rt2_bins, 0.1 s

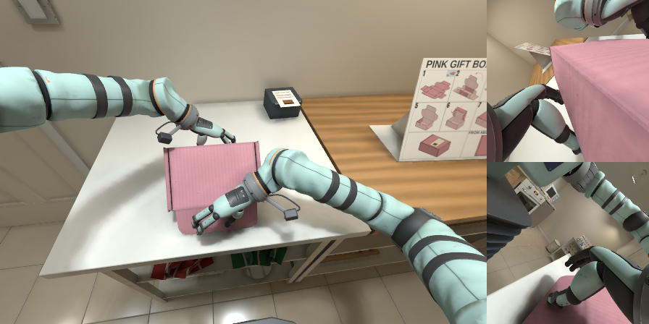R 365 15 905, -4 42 -90, -29 86 42, 56, tips 15 5 105, 18 74 105, 3 74 105. L 576 0 923, 0 -7 -100, -2 100 -7, 81, tips 12 11 103, 18 -89 104, 3 -89 106. Base. Head -8 38. Camera 171 -12 1323, 66 -11 -74, -14 -99 2

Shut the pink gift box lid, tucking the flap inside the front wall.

0 128 128 126 128 128 128 65 127 127 127 128 128 128 128 128 128 128 128 128 128 128 128 0 128 128 128 128 128 128 128 128 128 128 128 128 128 128
